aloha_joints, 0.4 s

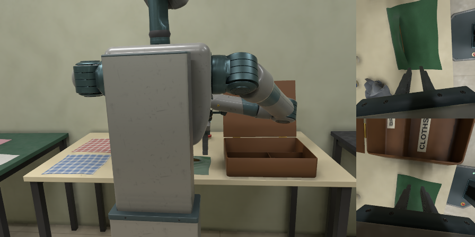R joints 60 34 -81 134 -127 101 3, 452 -116 87, 22 1 -98, -98 0 -22, 33. L joints 89 31 -115 134 -122 76 21, 453 116 88, 22 -1 -97, -97 -1 -22, 27. Torso joints 757. Base. Camera -786 -164 535, 96 14 -23, 13 -99 -4
[1.548, 0.538, -2.000, 2.345, -2.132, 1.334, 0.358, 0.21, 1.044, 0.596, -1.406, 2.343, -2.211, 1.767, 0.053, 0.26, 0.757, 0.000, 0.000, 0.000]

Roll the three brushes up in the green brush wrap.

[1.482, 0.539, -2.004, 2.352, -2.033, 1.297, 0.333, 0.21, 0.976, 0.586, -1.417, 2.358, -2.116, 1.770, 0.094, 0.20, 0.756, 0.000, 0.000, 0.000]
